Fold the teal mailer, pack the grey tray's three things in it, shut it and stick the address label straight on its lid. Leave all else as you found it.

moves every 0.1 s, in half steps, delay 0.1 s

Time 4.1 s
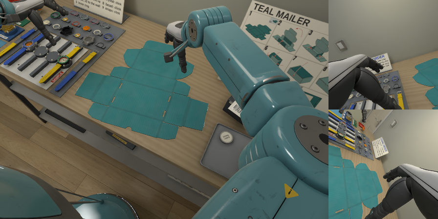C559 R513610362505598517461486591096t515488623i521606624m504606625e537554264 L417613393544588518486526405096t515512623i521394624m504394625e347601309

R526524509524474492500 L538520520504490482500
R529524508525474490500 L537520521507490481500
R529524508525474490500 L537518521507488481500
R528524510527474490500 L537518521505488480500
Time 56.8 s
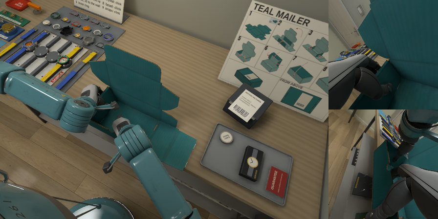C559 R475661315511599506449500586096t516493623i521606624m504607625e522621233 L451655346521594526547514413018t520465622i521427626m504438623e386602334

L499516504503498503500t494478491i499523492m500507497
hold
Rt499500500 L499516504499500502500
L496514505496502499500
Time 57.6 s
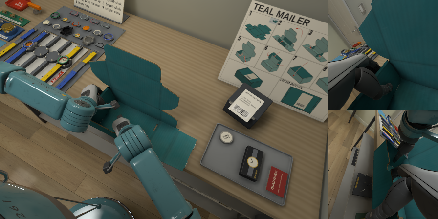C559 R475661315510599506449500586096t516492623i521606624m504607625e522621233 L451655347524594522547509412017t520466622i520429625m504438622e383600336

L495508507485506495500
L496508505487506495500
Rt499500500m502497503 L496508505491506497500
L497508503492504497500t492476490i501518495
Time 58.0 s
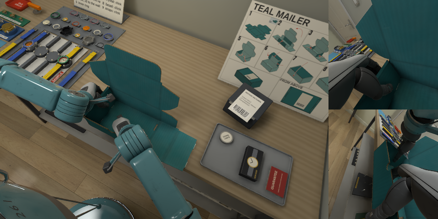C559 R474661315510599506449500586096t516492623i521606624m504607625e523621233 L451655347529595513544499410017t520467623i520430624m505439622e379599337

hold
hold
hold
Lt494476490i499521494m500509496
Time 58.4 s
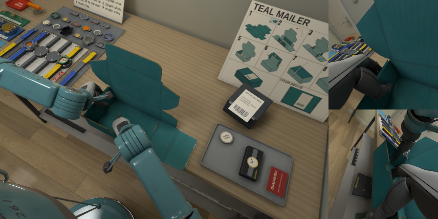C559 R474661315510599506449500586096t516492623i521606624m504606626e523621233 L451655347530595512544497410014t518464622i522431624m505440622e378599337

Lt496480492m500509497
Rm501498502
L500506500496504501500t498480492i499520494m500509497
L500506500494504498500
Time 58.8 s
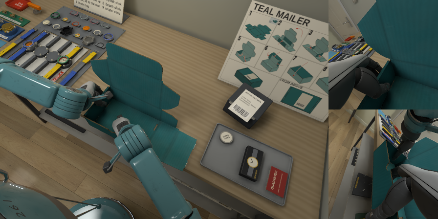C559 R474661315510599506449500586096t516492623i521606624m504606626e523621233 L450655347529595512544498410008t515461622i522433624m505443622e378599337

L500506500491504497500t498477490i499520493m500510495
L501506498491506497500
L503506499491506497500
hold
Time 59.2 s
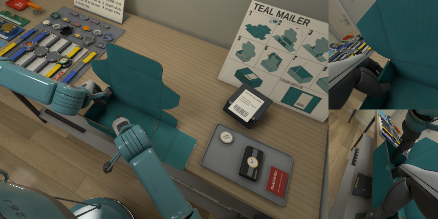C559 R474661315510599506449500586096t516492623i521606624m504606625e523621233 L450655348531595507543493410008t516462623i522434624m504444622e376599338

hold
Rm501499502 L503506497496504499500
Lt499476489
hold
Rm501499501 L503508497502502501500
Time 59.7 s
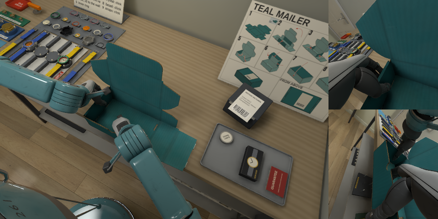C559 R474661315510599506449500586096t516492623i521606624m504606625e523621233 L450655348531595506542492410008t516462623i522434624m504444622e376599338

L504510495507500505500
L504514495513498507500
L505518493516496508500
L505520493519494511500
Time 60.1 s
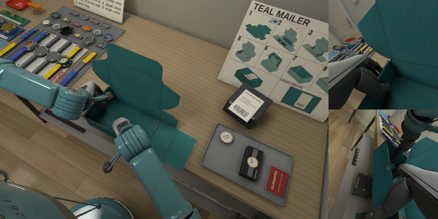C559 R474661315511599506449500586096t516492623i521606624m504607624e522621233 L450655347527595517545503411007t516461623i522434624m504444621e380600336

L505524493521494512500e543514485
Rm502498503 L505524493519494511500t499478490m500510495
L504524495516496510500t502475487m500505499
L503524497
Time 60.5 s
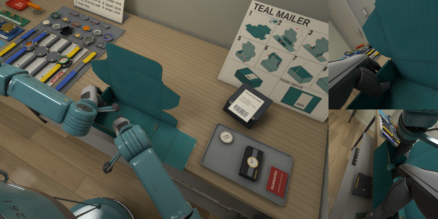C559 R474661315511599506449500586096t516492623i521606624m504607625e523621233 L450656347519593532549519415005t517459622i522434624m504445621e387602334

L503522499501500503500t501481491i499516495m501503500
L501518503t499494498i499507498m500502499
L501514503496502499500t498503501i500501500m500501499
L501510504492504497500t498504501i500499500m499500499
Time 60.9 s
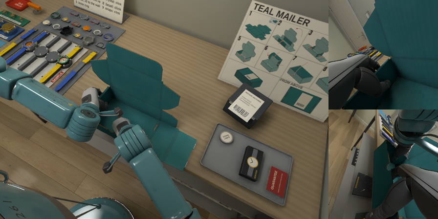C559 R475661315511599506449500586096t516492623i521606624m504607625e523621233 L450657347517592534550522416004t520457621i521432625m504444622e389603333

Rm502497503 L501506504491504497500t498504501m500499499
L501500504t498503501i500498500m500498500
L501498503496502499500t498502500m500498500
L501498503496502499500t498502500m500498500
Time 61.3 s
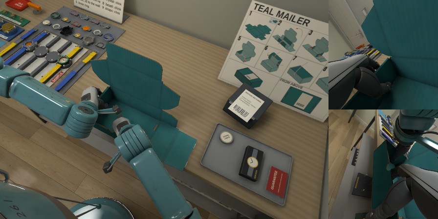C559 R475661315510599506449500586096t516492623i521606624m504606626e523621233 L450657347519593530549518414010t519462622i522430625m504442621e387603334

Rm501498502 Lm500499500
Li501500500
hold
Lt500499500
Li500501500
hold
L501504504
Rm501498501
hold
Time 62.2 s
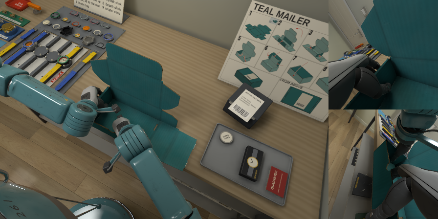C559 R475661315510599506449500586096t516492623i521606624m504607625e523621233 L450657347520594529548517414012t517463622i522430625m503441621e387602334

Li499501499
hold
hold
Rm501498503
hold
Li501500501
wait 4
Rt500501500 Lt501500499i500500499
hold
hold
hold
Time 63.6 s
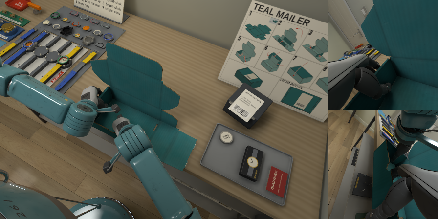C559 R474661315510599506449500586096t516492623i521606624m504607625e523621233 L450657347520594529548517414013t518463622i522430624m504441621e387602334

Rt500499500 Lt499500501
hold
hold
hold
Rt500501500
Rm501498503
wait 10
Rm502498502
hold
hold
hold
hold
hold
Rm501499501
hold
Lt499508501i500496501m500494502
Lt499510501i499495501m500492502
Lt498510502m500492503
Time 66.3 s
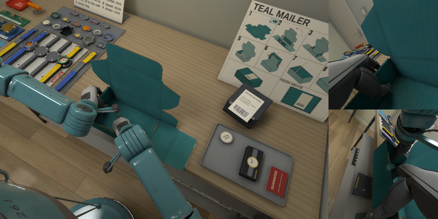C559 R475661315511599506449500586096t516493623i521606624m504607625e523621233 L450657347520594529548517414018t517466623i522428625m503438622e387602334

Lt499507501i499499500m500494502
L501500503i500502500
Rm501498503 L501496503i500503500m501498501
L501490503t500502500i500504500
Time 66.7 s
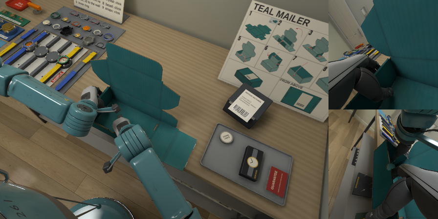C559 R475661315511599506449500586096t516492623i521606624m504607625e523621233 L450657347520594529548517414031t516475624i521427625m504431625e387602334

L501488503
L501490504
hold
L501500503
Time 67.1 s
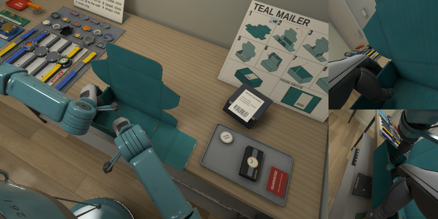C559 R474661315510599506449500586096t516492623i521606624m504606625e523621233 L450654347520594529548517414031t515476624i521430625m504430625e386601335

Rt499500500
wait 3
L501482503
L500462500499504502500e500476513
L498446499495512507500
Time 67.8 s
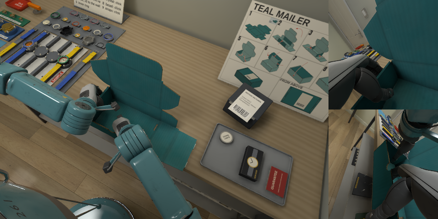C559 R474661315510599506449500586096t516492623i521606624m504606625e523621233 L450653347520594529548517414031t515476624i521430625m504430625e386601335

L497444497489520513500t500498500i500502500m500503500
L494456500487526514500t500496500i500499500m500505500
L490476505485528514500m500505500
L490492509483526511500t500497500m500504500
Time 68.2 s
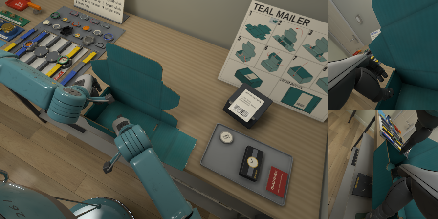C559 R475661315510599506449500586096t516492623i521606624m504607625e523621233 L449641346516597519532514406027t516474624i521430625m504434625e382592340

L492502510484522509500t499497500
L495512509489514507500t500498500i500502500
L498522506t501488497i499509498m500504498
L499524504t500499500i500504500m499500500
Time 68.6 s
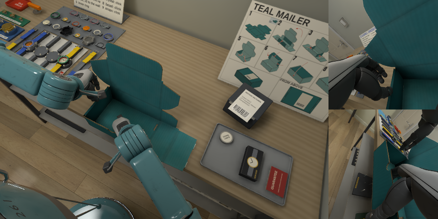C559 R474661315510599506449500586096t516492623i521606624m504606625e523621233 L447642346511599509519506402022t515471624i521430625m504437625e378590342

Rt500501500 L501522503i500503501m500499500e500504500
L499522504i500501501m500498501
Rt500498500 L499524504i500499500m501500500
Rt500495500m501497502 Lt501492498i500508497m500505498
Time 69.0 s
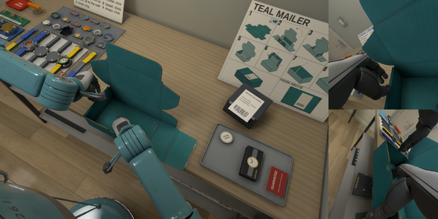C559 R475661315511599506449500586096t516493623i521606624m504607625e523621233 L447643346512599509519506402015t515466623i521435625m504437625e378590342

Lt502482494i499514495m500508497
Lt502479492i499515495m500508497
Lt502485494i500509497m500504498
Lt498517506i501492504m500493503
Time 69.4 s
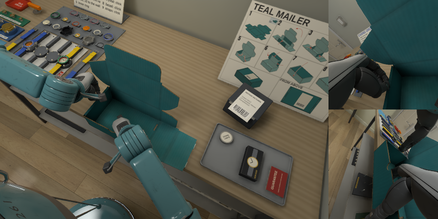C559 R474661315510599506449500586096t515488623i521606624m504607625e523621233 L447645346512599508519506402000t517454619i520445622m504444622e378591342

Rm502497503 Li501491504
L501512504t498518506
Lt497519506i500497501
Lt497521505
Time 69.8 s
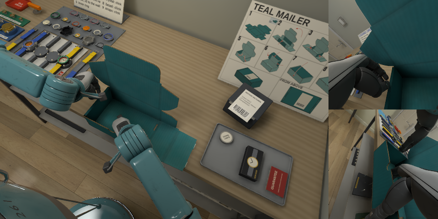C559 R474661315510599506449500586096t516488623i521606624m504606625e523621233 L447644347512599509519507402005t517457621i521436625m504437625e378590342

L501508498t497523505i500501500
Rt499500500 L499496497497502501500t497525505i500501500
L489484507498504495500t497524505
Rm501498502 L474476520496510486500t498517502
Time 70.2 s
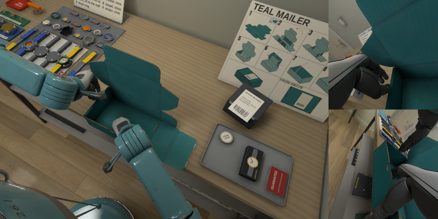C559 R474661315510599506449500586096t515488623i521606624m504606626e523621233 L447643347512599509519506402017t515469624i521437626m504437626e378590342

L460474535497514478500t500499500
L449478544497518473500t501489499e376468497
L451482549495520471500t502487498
L459482551496520469500
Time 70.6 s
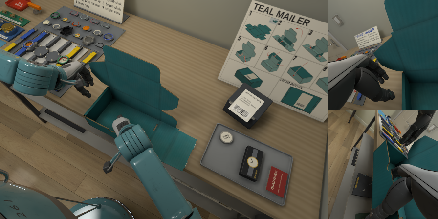C559 R475661315510599506449500586096t515488623i521606624m504606626e523621233 L438637354529596504508502400025t514477626i521437626m504437626e352583342

Rt500500499 L477484553497520467500t501495499
Rm501498501 L495482557497520467500
Rt501500500 L509482558497520467500t500499500
L518484557497518467500
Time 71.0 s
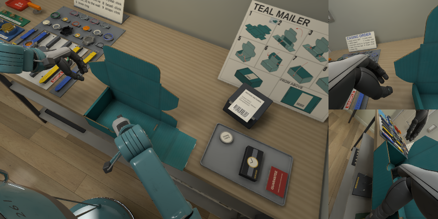C559 R475661315510599506449500586096t515488622i521606624m504607625e523621233 L435633364550586496493499400018t515470625i521437626m504437626e336580336

Rt500500501 L528486552497516467500
L540490542496516469500
Rm501497503 L545494516497514473500e519510507
L544496484497508480500e516516503
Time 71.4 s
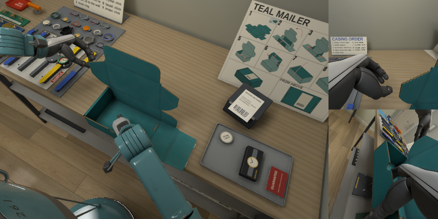C559 R475661315510599506449500586096t515487623i521606624m504607624e523621233 L442629373568573487481500402018t515470624i521437626m504437626e337581336

L526500456498498489500e502524494
L500502441498488495500
L488504437499478497500
L493504440500468500500
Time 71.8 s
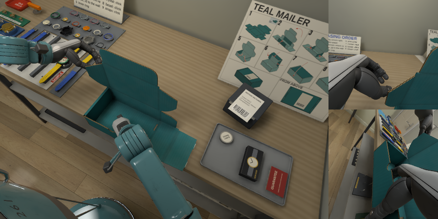C559 R474661315510599506449500586096t515488623i521606624m504606625e523621233 L446629363573567488484499401017t515469624i521437626m504437626e335586334

L507504450500464500500
L517502457500462500500t500502500
L523502464500462500500
Rm502498503 L528502468500462500500t501504501e580550507
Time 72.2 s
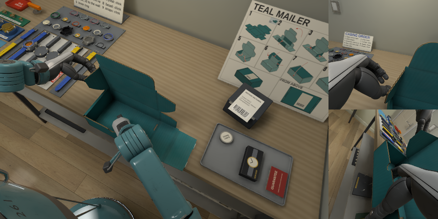C559 R474661315510599506449500586096t515488623i521606624m504606625e523621233 L446629355574567505507500400015t514467624i521437626m504437626e340594333

L532500475500462500500t502505501e589544506
L534500482500464500500t502506502
L530502487499470502500t502507502
Rt499500500m501498503 L524502493499478502500
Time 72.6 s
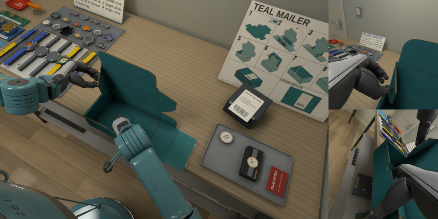C559 R475661315510599506449500586096t515488623i521606624m504606625e523621233 L451628350571566525534500406015t514467624i521437626m504437626e357604333

L511502498499488502500t502505501
L498502499499498504500
L482502498497510509500
Rm501498502 L461502497493520514500t501502500
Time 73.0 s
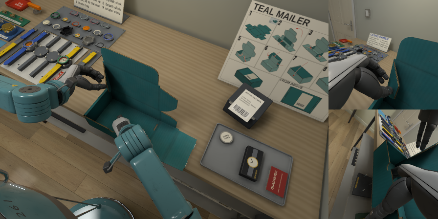C559 R475661315510599506449500586096t515488623i521606624m504606626e523621233 L453628348566568531542500409020t516472625i521437626m504437626e363606333

L451504495491524520500t501501500
L451504494491526525500t500500499
L461504495494524523500t499498500e454460511
Rm501498501 L471504498494518517500t499497500
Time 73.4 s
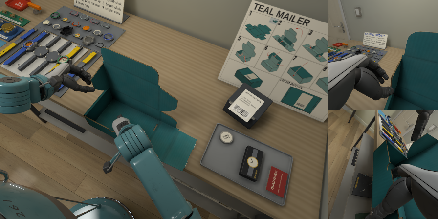C559 R474661315510599507449500586096t515488623i521606624m504606626e523621233 L443629346560579516526500403021t516473625i521437626m504437626e351599335

L481504500496510511500t499497500
hold
Rm501498502
hold
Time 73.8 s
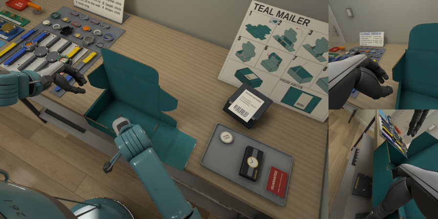C559 R475661315510599506449500586096t515488623i521606624m504607625e523621233 L439629345555583511519500402018t515470625i521437626m504437626e348596335

hold
R505520493 L499502502502506501500t500502500i500497500m500497500
R505508493 L497504501503514503500t500508500i500492500m500492500
R504482495t501500500 L494506500503522503500t500511500i500489500m500489500
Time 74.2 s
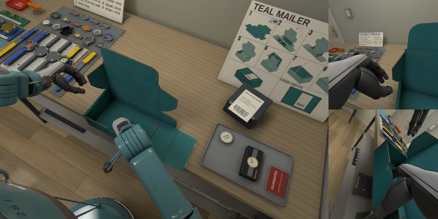C559 R475661315511599504449502586096t515488623i521606624m504609625e523621233 L439630345555583509515501401023t515472625i521434626m504434626e346596335

R503456497489502496500m501495502 L492506497505528504500
R507440498495510502500m500497500 L492504493507530505500
R514446496499518508500m499501499 L492504493507530505500
R521460495501526515500 L493506495505530504500
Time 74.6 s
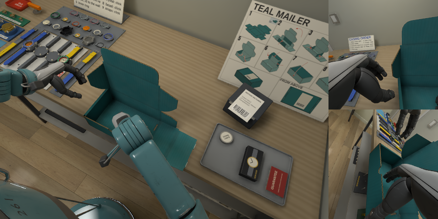C559 R476652314510599500454505588096t516488623i521606624m505604627e524619236 L437631344553585503496505400040t515481625i521426626m504426626e340593334

R525470494502532518500m499502499 L493506495505530504500
R526474492504534518500t499500500m500501499 L491506495507530505500
R526474492505534517500 L491506495507530505500
R526476492505534517500 L493506495507530505500e474472495
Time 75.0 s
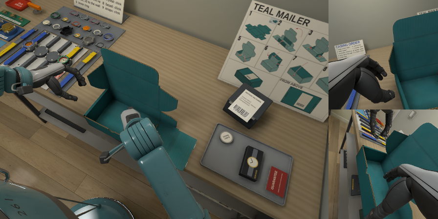C559 R481644312496600502478497598096t515488623i521606624m504606625e526620230 L435632342550587494471510405040t515481625i521426626m504425626e332587331

R529478491506534519500 L493506495505530504500
R534484488506534519500 L493506495505530504500
R539490486508532520500 L492506493507530505500
R543494485510532518500 L492506493507530505500
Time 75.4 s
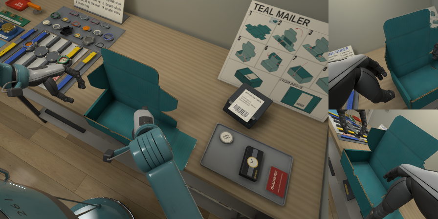C559 R488640310483598510504491600096t515488623i521606624m504606625e527620220 L434633341545589488451513414041t515481625i521426626m504425626e328582330

R545498486510532518500 L494506494507530505500
R543498485508532520500 L495506496507530505500
R544498484508532520500 L496506494506530506500t500501500i500499500m500499500
R544498484510532518500 L504506489506530506500t500507500i500493500m500493500
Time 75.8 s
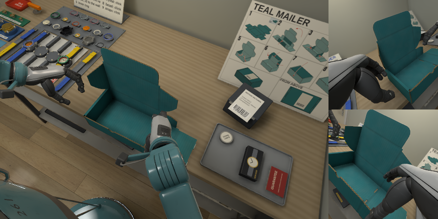C559 R496639308474595520526487596096t515488623i521606624m504606625e527621211 L432634340539591484435515426041t515481625i521426626m504425626e326580329

R544498484510532518500 L516506484508528507500t500508500i500492500m500492500
R545498486510534518500 L528508480511528510500
R544500490510534518500 L538510477512526513500
R545502505511532517500 L541510474512526513500
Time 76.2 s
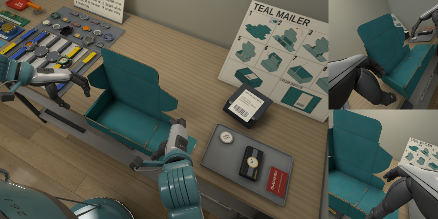C559 R506639305467587536553485584096t515488623i521606624m504606625e523621198 L437636335528595483418514444056t515488625i521418626m504418626e332579334

R546506520514532513500 L541508474512526513500e556496532
R548508534515534512500e462528512 L541510474512524513500
R547510540516534510500 L542510477512524513500
R548510544518534510500 L545510482512526513500
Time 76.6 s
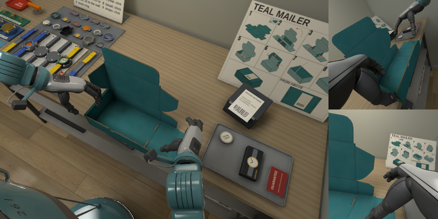C559 R515639311469581550570484569096t515488623i521606624m504606625e517625198 L444638331517598487409511460056t515489625i521418626m504417626e342579339

R548510544518534510500 L549508492512526513500
R548510544516534508500 L556506505511526512500
R547510542516534508500 L559506514509526512500
R537508534514528507500 L550504515507522511500
